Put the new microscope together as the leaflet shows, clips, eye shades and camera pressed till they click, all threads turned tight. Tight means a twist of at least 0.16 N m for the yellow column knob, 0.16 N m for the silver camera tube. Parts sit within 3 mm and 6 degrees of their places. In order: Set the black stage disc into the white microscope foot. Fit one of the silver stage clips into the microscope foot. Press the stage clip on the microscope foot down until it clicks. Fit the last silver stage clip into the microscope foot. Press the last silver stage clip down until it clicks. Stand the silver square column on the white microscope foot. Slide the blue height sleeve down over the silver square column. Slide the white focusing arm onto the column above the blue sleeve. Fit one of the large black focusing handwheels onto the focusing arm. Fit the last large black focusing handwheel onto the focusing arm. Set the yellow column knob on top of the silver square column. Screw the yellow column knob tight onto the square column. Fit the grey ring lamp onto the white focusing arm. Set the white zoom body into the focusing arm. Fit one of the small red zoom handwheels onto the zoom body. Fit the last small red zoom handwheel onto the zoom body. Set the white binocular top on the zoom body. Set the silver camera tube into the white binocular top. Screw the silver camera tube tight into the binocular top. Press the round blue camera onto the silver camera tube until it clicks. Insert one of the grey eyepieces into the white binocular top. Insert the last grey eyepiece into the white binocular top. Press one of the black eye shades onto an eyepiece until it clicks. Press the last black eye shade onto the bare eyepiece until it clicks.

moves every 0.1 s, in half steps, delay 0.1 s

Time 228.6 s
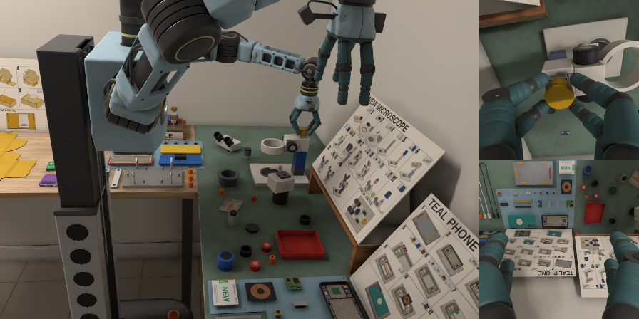C527 R549546421500600501488499599112t519434631i519566631m481566631r481434631e482522399 L568633576501600501400501498024t519520631i519480631m481480631r481520631e494569597

L496500501499368499500
L497500500499358499500
L497500500500354497500
L497498500500354497500
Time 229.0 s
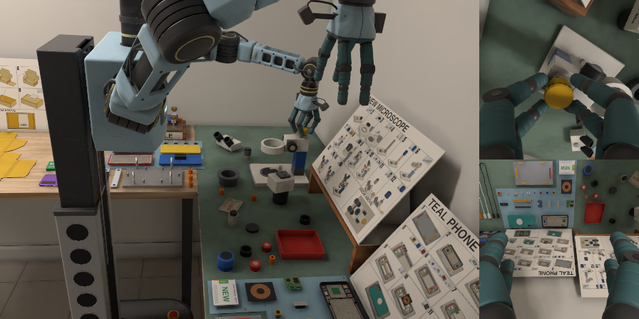C527 R549546421500600500487500599112t519434631i519566631m481566631r481434631e482522399 L568633576501600501426501433024t518520631i519480631m481480631r481521631e494569597

L497498500499354496500
L497498500497354497500
L497500500497354497500
L497500500497354497500
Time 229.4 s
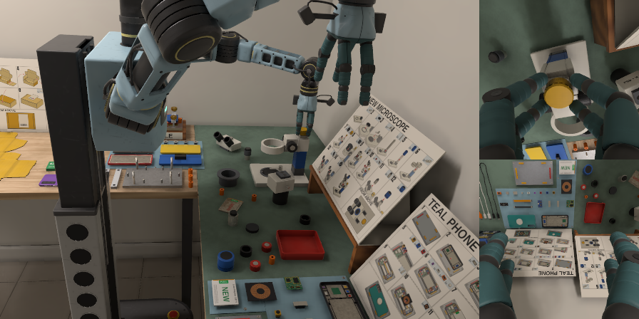C527 R549546421500600500487500599112t519434631i519566631m481566631r481434631e482522399 L568633576501600501497501400024t518520631i519480631m481480631r481521631e494570597

L497500500499354499500e504496496
L497498500499354499500
L497498500499354499500
L497498500499354499500
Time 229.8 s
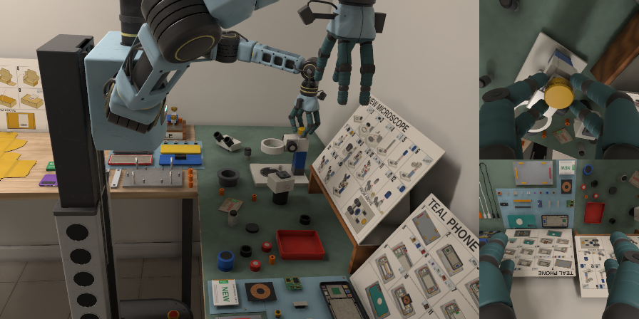C527 R549546421500600500487500599112t519434631i519566631m481566631r481434631e482521399 L568633576501600501570500429024t518520631i519480631m481480631r481521631e494569597

L497498500499354499500
L497498500499354499500
L499498501497354497500
L499498501497354497500
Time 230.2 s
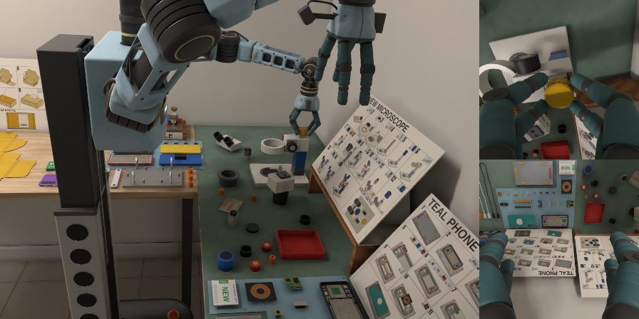C527 R549546421500600500487500599112t519434631i519566631m481566631r481434631e482521399 L568633576501600501600499502024t518520631i519480631m481480631r481521631e494569597

L497500500499354499500e503494497
L496500501499354499500
L497498500499354499500
L497498500499354499500
